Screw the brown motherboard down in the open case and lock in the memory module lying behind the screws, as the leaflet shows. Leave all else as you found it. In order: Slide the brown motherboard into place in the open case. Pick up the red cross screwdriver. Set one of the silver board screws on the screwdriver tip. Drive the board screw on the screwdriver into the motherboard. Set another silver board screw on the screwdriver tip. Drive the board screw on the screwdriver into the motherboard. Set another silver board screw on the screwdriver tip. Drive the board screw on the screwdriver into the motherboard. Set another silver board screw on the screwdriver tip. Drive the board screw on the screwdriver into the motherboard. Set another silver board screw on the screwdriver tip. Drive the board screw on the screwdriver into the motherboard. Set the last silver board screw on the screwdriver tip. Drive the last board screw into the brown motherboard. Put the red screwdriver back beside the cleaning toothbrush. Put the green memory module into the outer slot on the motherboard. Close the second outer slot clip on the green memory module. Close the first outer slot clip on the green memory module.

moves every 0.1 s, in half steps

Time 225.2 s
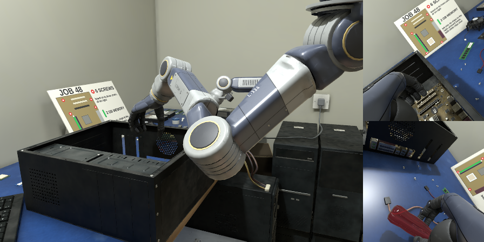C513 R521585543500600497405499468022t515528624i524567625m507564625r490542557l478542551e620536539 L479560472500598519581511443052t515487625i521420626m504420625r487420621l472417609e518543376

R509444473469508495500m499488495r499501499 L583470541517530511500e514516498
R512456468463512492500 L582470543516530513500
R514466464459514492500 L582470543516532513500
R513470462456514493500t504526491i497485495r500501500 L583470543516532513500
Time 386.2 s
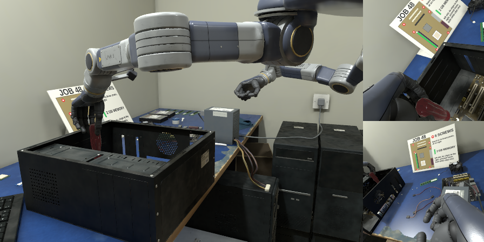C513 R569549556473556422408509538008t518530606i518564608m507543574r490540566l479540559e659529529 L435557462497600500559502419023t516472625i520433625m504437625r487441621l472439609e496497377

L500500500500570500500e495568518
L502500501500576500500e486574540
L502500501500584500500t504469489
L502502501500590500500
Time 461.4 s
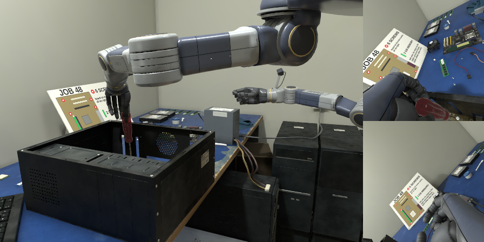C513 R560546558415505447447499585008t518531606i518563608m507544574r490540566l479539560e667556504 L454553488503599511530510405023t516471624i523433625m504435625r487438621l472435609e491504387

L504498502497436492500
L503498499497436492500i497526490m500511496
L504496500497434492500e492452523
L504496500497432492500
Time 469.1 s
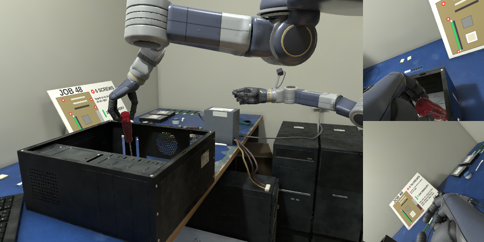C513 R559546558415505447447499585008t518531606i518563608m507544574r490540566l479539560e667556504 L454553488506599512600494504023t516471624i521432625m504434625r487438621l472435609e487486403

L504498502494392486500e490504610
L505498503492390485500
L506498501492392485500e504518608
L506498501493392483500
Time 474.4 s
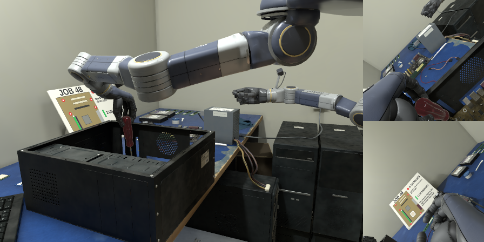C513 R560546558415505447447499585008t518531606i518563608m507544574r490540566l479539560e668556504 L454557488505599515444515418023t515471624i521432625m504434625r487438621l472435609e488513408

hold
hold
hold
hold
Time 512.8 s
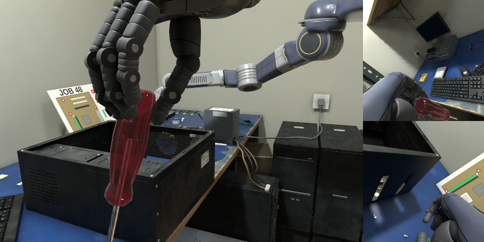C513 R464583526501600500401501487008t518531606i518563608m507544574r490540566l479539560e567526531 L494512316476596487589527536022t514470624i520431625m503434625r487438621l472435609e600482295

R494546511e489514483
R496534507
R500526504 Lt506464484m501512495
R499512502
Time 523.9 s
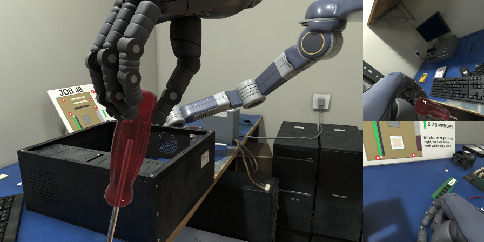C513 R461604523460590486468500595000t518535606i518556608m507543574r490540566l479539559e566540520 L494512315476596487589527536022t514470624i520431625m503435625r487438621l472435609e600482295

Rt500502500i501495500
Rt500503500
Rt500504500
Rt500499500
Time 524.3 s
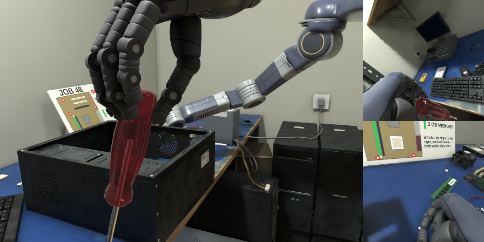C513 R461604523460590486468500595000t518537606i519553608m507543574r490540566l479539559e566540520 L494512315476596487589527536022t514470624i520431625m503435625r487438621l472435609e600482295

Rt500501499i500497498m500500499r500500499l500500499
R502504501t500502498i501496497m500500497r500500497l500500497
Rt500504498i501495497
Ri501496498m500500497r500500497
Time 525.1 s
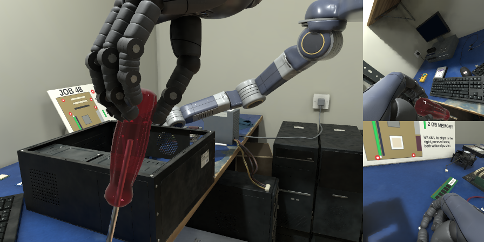C513 R461604523460590486468500595000t518536606i520552608m507543568r490540561l479540555e566540520 L494512315476596487589527536022t514470624i520431625m503435625r487438621l472435609e600482295

R502490501m500500497r500501498l500500498
R502484501t500503499i500496498m500501498l500501498
R504480502t500502499i500497498l500500499
R504476502m500500501l500500501
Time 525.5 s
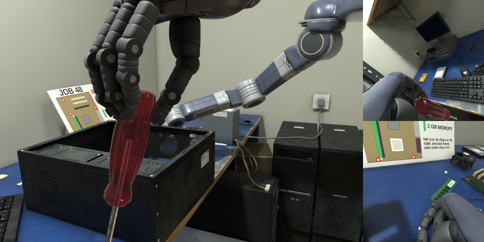C513 R461601523460591486468500595000t518536606i519552608m507544565r490541559l478541553e567539521 L494512315476596487589527536022t514470624i520431625m503435625r487438621l472435609e600482295

R502470501m500500502r499500501
R502464501
R502460501
R502466501
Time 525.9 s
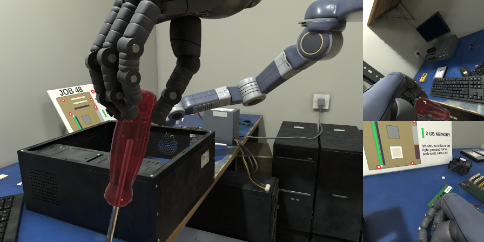C513 R461594523460590486468500595000t518536606i519552608m507544567r490541560l478541554e567538523 L494512315476596487589527536022t514470624i520431625m503435625r487438621l472435609e600482295

Re495488506
hold
hold
R509492496493496496500 L505496525500508500500
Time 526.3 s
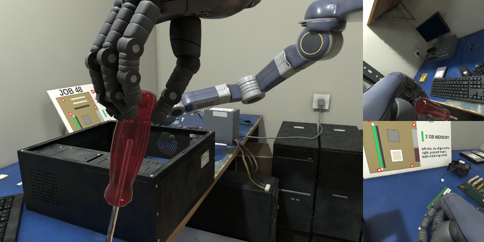C513 R461592523460591486468500595000t518536606i519552608m507544567r490541560l478541554e567536524 L494512315476596487589527536022t514470624i520431625m503435625r487438621l472435609e600482295

R515484492486492493500 L507494551500518500500
R520478492480490490500 L510494575499526502500e491500500
R522478489478486486500 L513492592499532502500e487498500
R524476488476484485500 L514492600499536502500e477500501
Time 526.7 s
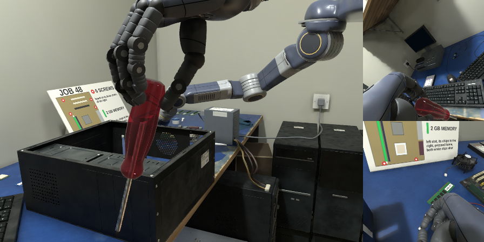C513 R465588520469590471461515591000t518536606i519552608m507544567r490541560l478541554e570534527 L495511331473596492594528518022t514470624i520431625m503435625r487438621l472435609e598483295

R524474485473484486500 L512492603499538502500e470500500
R523472487473484486500 L512492603500538500500e464502499
R525474486474484484500 L512492603500538500500e458496503
R526476484474484489500 L513490604500538500500e453494505
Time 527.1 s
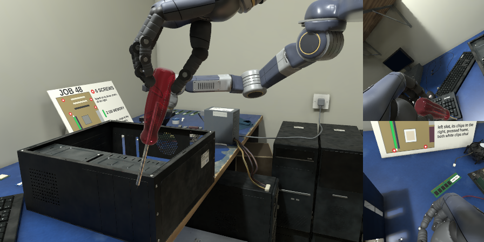C513 R471582516483585451454537580000t518536606i519552608m507544567r490541560l478541554e571532530 L497510354471596499595528490022t514470624i520431625m503435625r487438621l472435609e591482295

R526474484474482493500 L513490604500538500500e444496507
R526476484473480500500 L513492604499538502500e437498512
R525476486474480507500 L512492603499538502500
R526478484476482512500 L512492603500538500500e415524521
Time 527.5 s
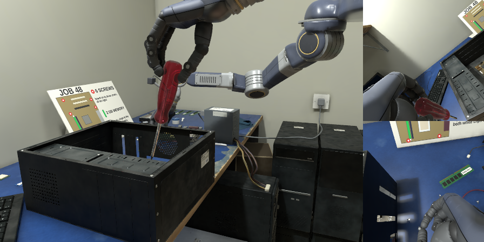C513 R477577512492574433443552564000t518536606i519552608m507544567r490541560l478541554e575533532 L500508378472596506588528462022t514470624i520431625m503435625r487438621l472435609e578481298

R525478486475482514500 L512490603502538501500
R525480486475480514500 L512492603503536504500
R524478485476480512500 L513492601502536505500e420514542
R524478483476482512500 L513492601503534506500e417530547
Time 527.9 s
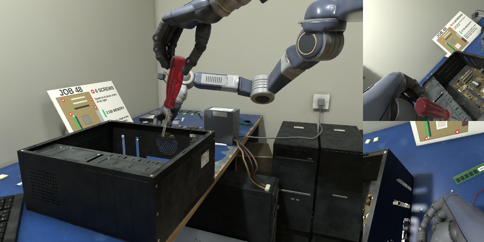C513 R482571508496559420430555544000t518536606i519552608m507544567r490541560l478541554e581538531 L502507401473595515574530439022t514470624i520431625m503435625r487438621l472435609e559485305

R526478484476482515500 L513492601505534507500e423524552
R526480484479484518500 L513492601503534506500e431510554
R524480485481486524500 L513490601503532506500e436504559
R524478485483488527500 L513490601505532507500e441506562
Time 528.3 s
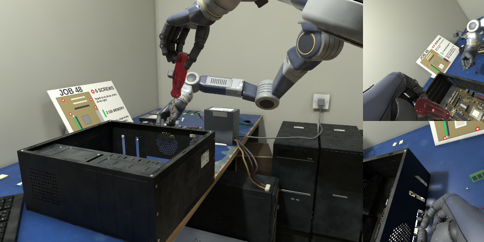C513 R487567505499545411417550526000t518536606i519552608m507544567r490541560l478541554e586543529 L504505425474594524554535423022t514470624i520431625m503435625r487438621l472435609e543488318

R524480485485492528500 L511492600505534507500e446506564
R524482485487494529500 L511492600505534507500e449506572
R522480484489494530500 L511492600503532506500
R522480484489494530500 L511492600503532506500
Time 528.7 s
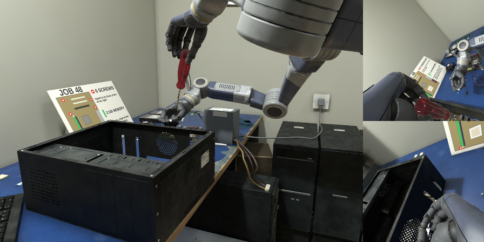C513 R491562501495536407407532517000t518536606i519552608m507544567r490541560l478541554e593551523 L506504448477592532531539413022t514470624i520431625m503435625r487438621l472435609e531489334

R522482484487494529500 L511492600506532505500
R522482484486494531500 L511496596506532505500e469520585
R522482484489494530500 L508502588505528507500e477516578
R521484486491494527500t500503498i500498499m500500501r500500501l501499501 L502520566504518505500
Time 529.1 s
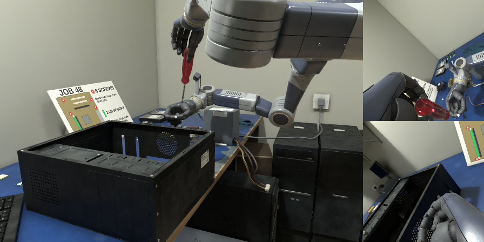C513 R496558498492525404401511511000t518536606i519552608m507544567r490541560l478541554e597557516 L508503471482590540508542410022t514470624i520431625m503435625r487438621l472435609e524493353

R518486487490494524500 L495538540502508501500
R514488487493496519500 L493540521502502501500
R510490489494498515500 L494530511
R508494493 L498516504t506464484
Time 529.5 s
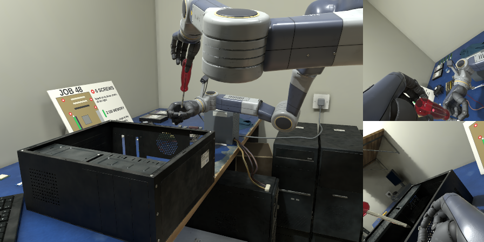C513 R498555496491518402400496508000t518536606i519552608m507544568r490541561l479540555e598560511 L506512478483589541504543410022t514470624i520431625m503435625r487438621l472435609e523498359

R504496497499498502500 L503502499
R503498499
hold
hold
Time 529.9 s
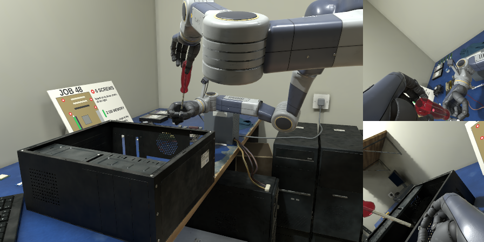C513 R499555496492518402400495507000t518536606i519552608m507544568r490541561l479540555e598560511 L506512478483589542504543410022t515471624i520431625m503435625r487438621l472435609e523499359

hold
R501496494 L501498494
L501498494
R503498495 L501498494
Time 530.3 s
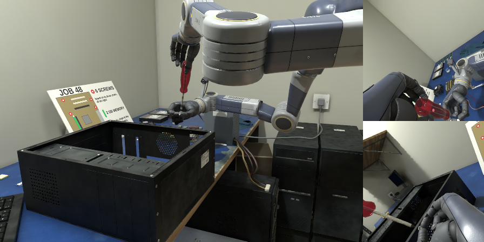C513 R499555496492518402400495507000t518536606i519552608m507544568r490541561l479540555e598560511 L506512478483589542504543410022t515471624i520431625m503435625r487438621l472435609e523499359

hold
hold
L502502496
L500504496
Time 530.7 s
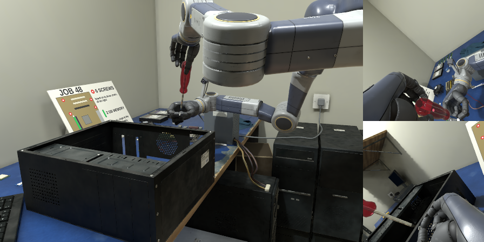C513 R499555496492518402400495507000t518536606i519552608m507544568r490541561l479540555e598560511 L506513477483589542504543410022t515471624i520431625m503435625r487438621l472435609e523499358

L500506496
L501504498
hold
hold
L504498497
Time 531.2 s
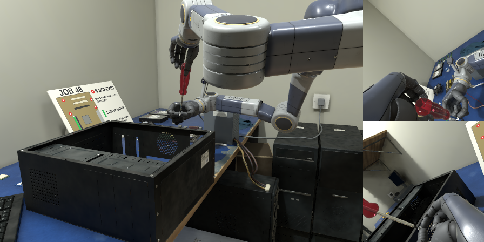C513 R499555496492518402400495507000t518536606i519552608m507544568r490541561l479540555e598560511 L505514478483589542504543410022t515471624i520431625m503435625r487438621l472435609e523500358

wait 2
L502498496
Rt500502500
L501502498
L500506500
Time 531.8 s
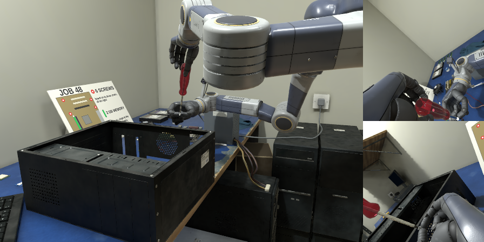C513 R499555496492518402400495507000t517536606i519552608m507544568r490541561l479540555e598560511 L505514478483589542504543410022t515471624i520431625m503435625r487438621l472435609e523500358

L503506499
Le500496500
hold
hold
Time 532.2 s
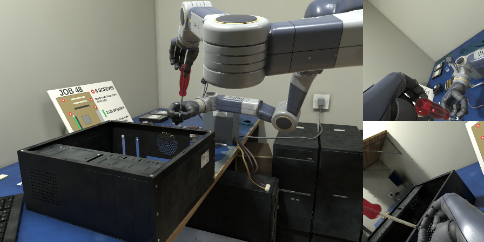C513 R499555496492518402400495507000t517536606i519552608m507544568r490541561l479540555e598560511 L505515478483589542504543410022t515471624i520431625m503435625r487438621l472435609e523500358

R502498496
hold
Lt504464484
hold
L503498499
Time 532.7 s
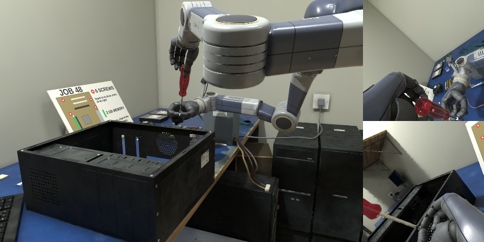C513 R499555496492518402400495507000t517536606i519552608m507544568r490541561l479540555e598560511 L505515478483589542504543410022t514470624i520431625m503435625r487438621l472435609e523500358

L503500499
hold
hold
hold
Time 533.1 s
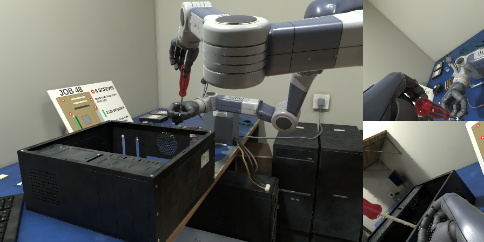C513 R499555496492518402400495507000t517536607i519552608m507544568r490541561l479540555e598560511 L505515478483589542504543410022t514470624i520431625m503435625r487438621l472435609e523500358

Ri500498499
Rt500499500i500499500
Rt500498500i500502500
Rt500497500i500503500
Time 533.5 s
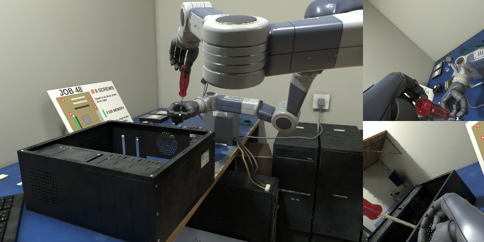C513 R499555496492518402400495507000t517535606i519553608m507544568r490541561l479540555e598560511 L505515478483589542504543410022t514470624i520431625m503435625r487438621l472435609e523500358

Rt500496500i499506500
Rt500494500i498510500m500500502r500500502l500500502
Rt501497500i499508500m500499504r500499503l500499503
Rm499499505r500499504l500499504
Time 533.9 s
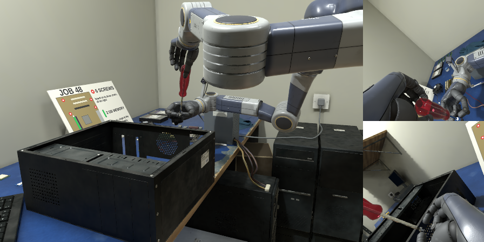C513 R499555496492518402400495507008t517530606i518562608m507543571r490540563l479539557e598560511 L505515478483589542504543410022t514470624i520431625m503435625r487438621l472435609e523500358

Rr500500502l500500502
Rm500500502r500500502l500500502
hold
hold
R502496505e495508509 L507478486
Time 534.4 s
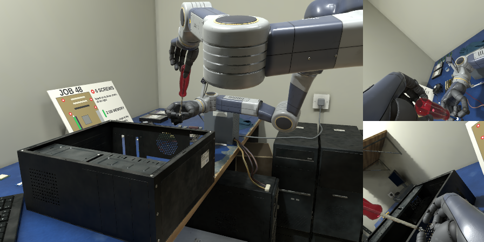C513 R499555496492518402400495507007t518531606i518563608m507543574r490540566l478539560e598560511 L505515478483589542504543410022t514470624i520431625m503435625r487438621l472435609e523500358

R502494513 L510460467500496500500
R504492518 L508464437499486497500
R505492521 L506478411497474496500e518474422
R506494523 L504494396497468494500e527474413
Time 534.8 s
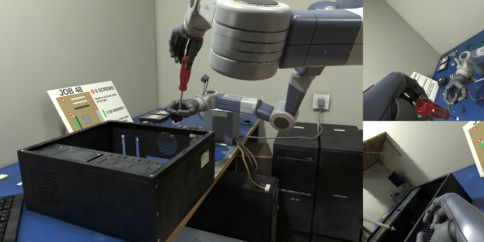C513 R499554501492518402400495507008t518531606i518563608m507543574r490540566l478539560e597560513 L506508463479590538518542411022t514470624i520431625m503435625r487438621l472435609e525496347

R506494528503500499500 L502500393497466494500e535480412
R503492529512500499500 L500502392497466494500e540488419
R501492528520498501500 L499502394497466494500e547484418
R502494517525498500500 L499502394497464494500
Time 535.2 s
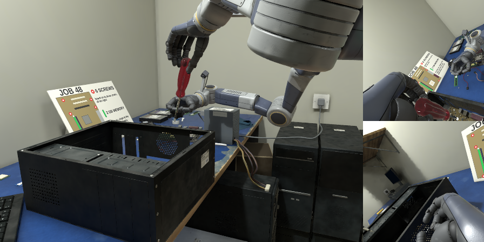C513 R499553507493528404400495506008t518531606i518563608m507543574r490540566l478539560e596557518 L506509438474592530543538418022t514470624i520431625m503435625r487438621l472435609e535492328

R501496507528498499500 L500502392497464494500
R501494503530498500500 L500500392495466493500
R501496503531498501500 L500500392495466493500e562494438
R500496504531498501500 L499502394497464494500e567494440
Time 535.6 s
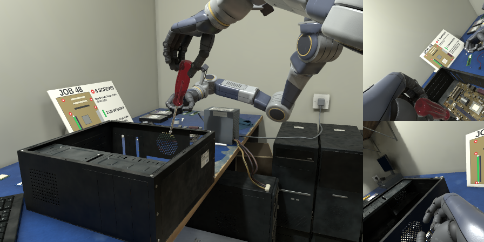C513 R499553509494549413400494503008t518531606i518563608m507543574r490540566l478539560e596553522 L505510414472594520565534432022t514470624i520431625m503435625r487438621l472435609e548491313

R501496503532498499500 L499502394497464494500e572494445
R499496502530498498500 L499502394497464494500e571496454
R499496502530498500500 L499500394498464495500e574502457
R501498503531496501500 L499502394499464497500e576508463
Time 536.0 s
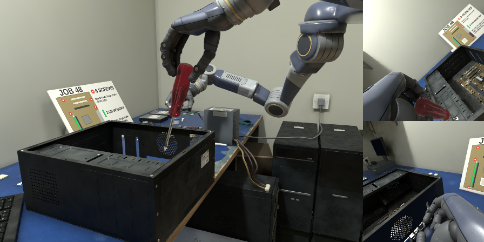C513 R499554510497568427400495500008t518531606i518563608m507543574r490540566l478539560e596549527 L505510390471595511583531453022t514470624i520431625m503435625r487438621l472435609e565491301

R501496503531496501500 L500502392499462497500e575510469
R501496503530498500500 L500502392501460498500e573508477
R501498503530498500500 L499500394501460498500e571506481
R501498503531498501500 L499500394499462497500e564508486
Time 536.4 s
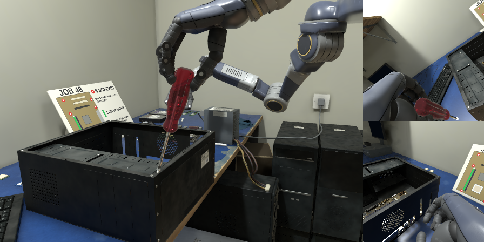C513 R498554511498584445400495496008t518531606i518563608m507543574r490540566l478539560e595545530 L504511366471596503593529480022t514470624i520431625m503435625r487438621l472435609e582493295

R499498502531498501500 L498502395501462498500e562508489
R499498502530498500500 L496502394500462500500e558506492
R500500500530498500500 L499502394498462499500e549504496
R502498501530498500500 L500500396501462498500e541502499
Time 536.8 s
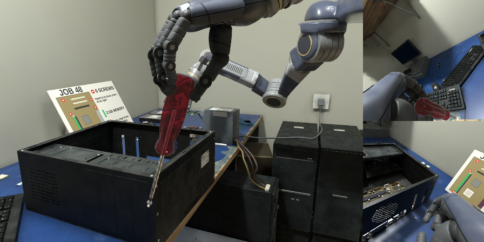C513 R498554512499594466400497494008t518531606i518563608m507543574r490540566l478539560e594542533 L503512342472596495596528508022t514470624i520431625m503435625r487438621l472435609e595496294

R502498501530498500500 L499500402501464498500e531498501
R499500502531498501500 L499500416498468499500e520494501
R499500502532496499500 L499500432500474500500e512496502
R501500503530496498500 L500500448500480500500e512498499
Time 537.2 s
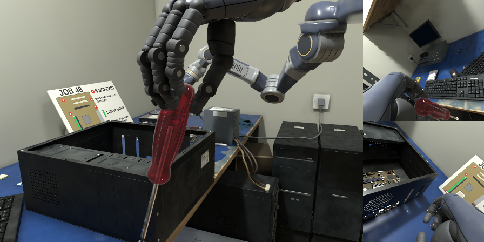C513 R497554514500599489400499491008t518531606i518563608m507543574r490540566l478539560e593538535 L503512324474596490591527530022t514470624i520431625m503435625r487438621l472435609e601495294

R501500503527498500500 L502500462500486500500e506496501
R502500501518500500500 L503498481
Lt506464484
hold
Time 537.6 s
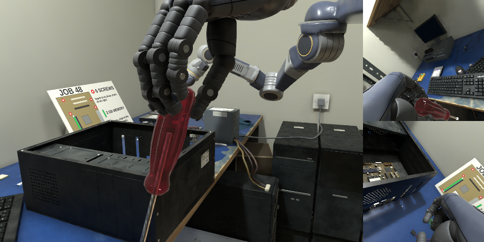C513 R497555514500600500400500491008t518531606i518563608m507543574r490540566l478539560e591535537 L503512320475596489590527534022t514471624i520431625m503435625r487438621l472435609e603495294

hold
hold
hold
R504500502 L504498502
L503498504500498500500
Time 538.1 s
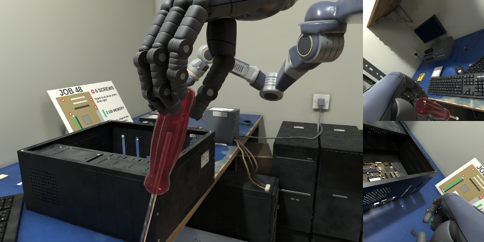C513 R498555515500600500400500491008t518531606i518563608m507543574r490540566l478539560e592536537 L503512321475596489590527534022t514471624i520431625m503435625r487438621l472435609e602495294

hold
R502500501
hold
hold
B500500498
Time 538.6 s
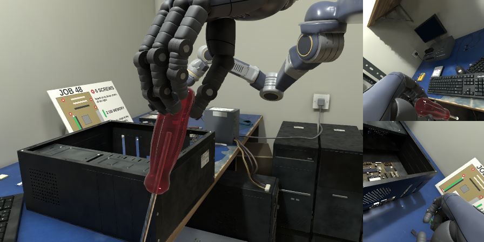C513 R497555515500600500400500491008t518531606i518563608m507543574r490540566l478539560e592536537 L503512321475596488590527534022t514471624i520431625m503435625r487438621l472435609e602495294

B500500491
B500500482
B500500472
B500500463
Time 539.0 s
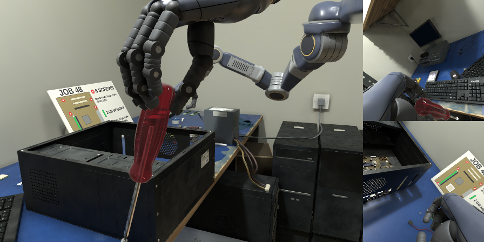C513 R504555523500600500400500497008t518531606i518563608m507543574r490540566l478539560e598536538 L496512329475596490592527528022t514471624i520431625m503435625r487438621l472435609e595495295

B500500455
B500500447
B500500440
B500500435
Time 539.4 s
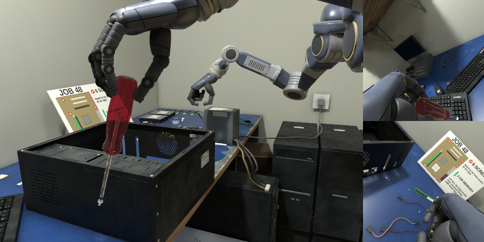C513 R523555541500600500401500515008t518531606i518563608m507543574r490540566l478539560e617536540 L483512352473596495595527512022t514471624i520431625m503435625r487438621l472435609e576495301

B500500430
B500500426
B500500423
B500500421
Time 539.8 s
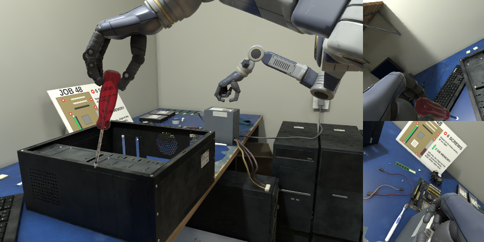C513 R554555561500600500407500537008t518531606i518563608m507543574r490540566l478539560e644536538 L471512386473596501596527490022t514471624i520431625m503435625r487438621l472435609e550495314

B500500421
B500500422
B500500424
B500500427
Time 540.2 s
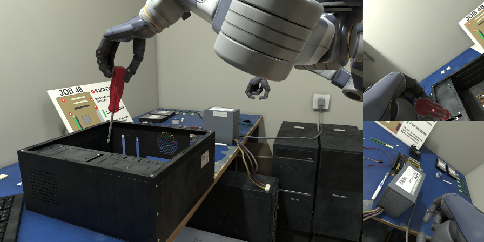C513 R590555573500600500419500558008t518531606i518563608m507543574r490540566l478539560e672536529 L467512423474596507590527467022t514471624i520431625m503435625r487438621l472435609e527495335

B500500432
B500500437
B500500443
B500500451
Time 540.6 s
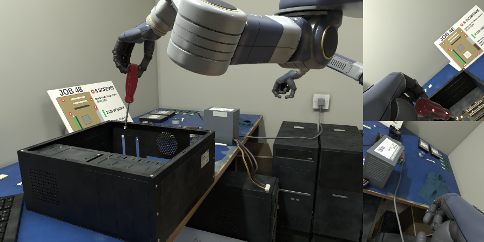C513 R619555576500600500431500572008t518531606i518563608m507543574r490540566l478539560e693536517 L470512452476596512583527451022t514471624i520431625m503435625r487438621l472435609e512495355

B500500459
B500500467
B500500476
B500500486
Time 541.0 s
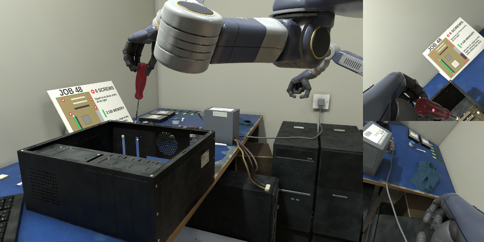C513 R634555575500600500438500578008t518531606i518563608m507543574r490540566l478539560e703536509 L474512465477596514578527443022t514471624i520431625m503435625r487438621l472435609e506495367

B501501493
B503504488
B506508475
B508511468
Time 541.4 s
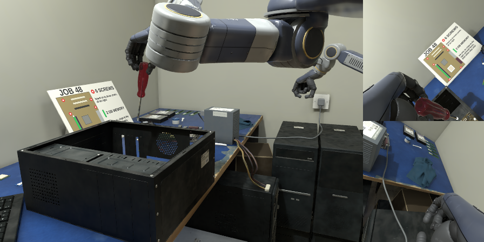C513 R640555575500600500443500582008t518531606i518563608m507543574r490540566l478539560e705536505 L474512474477596516574527439022t514471624i520431625m503435625r487438621l472435609e501495373

B507509474
hold
hold
hold
